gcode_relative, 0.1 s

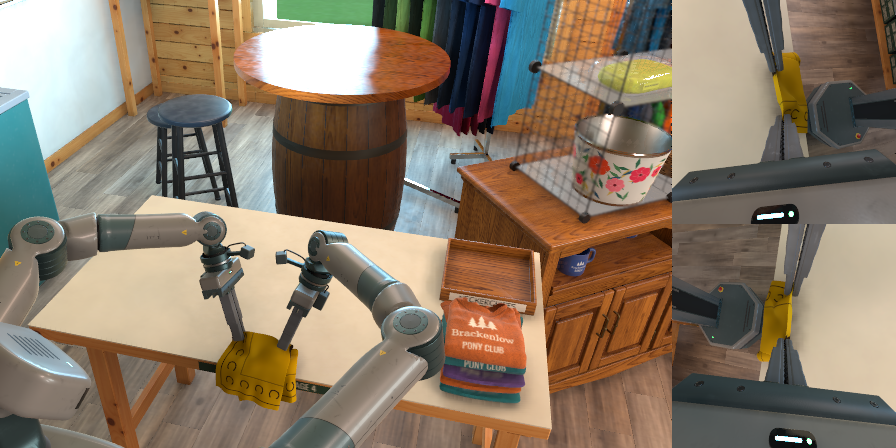R 643 -154 45, -25 32 -91, 97 0 -26, 3. L 643 -45 45, -25 -32 -91, -96 0 26, 3. Base. Camera -330 -479 1045, 82 18 -55, 23 -97 2

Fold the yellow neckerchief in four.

T1 G91 G1 X3.6 Y-0.4 Z-3.1 A-0.2 B0.4 C0.0 S0.0
T2 G91 G1 X3.9 Y0.6 Z-2.7 A-0.1 B0.8 C0.0 S0.0
